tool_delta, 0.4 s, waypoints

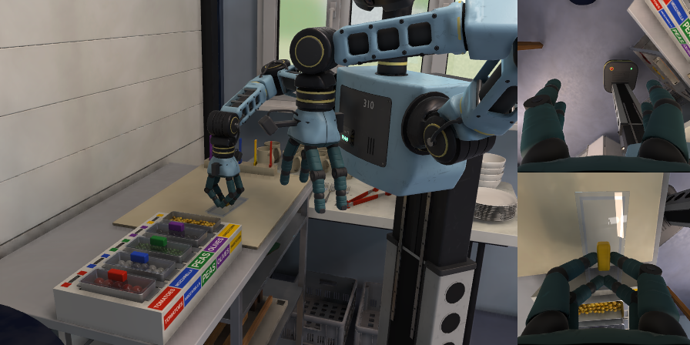R -91 515 1287, -1 100 0, 89 0 -45, 11, tips 18 -13 130, 19 13 131, -19 5 128, -19 -6 127. L 89 281 761, 0 100 0, -36 0 93, 112, tips 19 66 131, 19 -66 131, -19 -66 131, -19 66 131. Base. Camera 619, 0 32 95, 100 -1 0

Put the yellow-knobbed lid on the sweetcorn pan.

R477497442500501461489t500512495i500479490m500489494r500511495 L500500500 B500500500
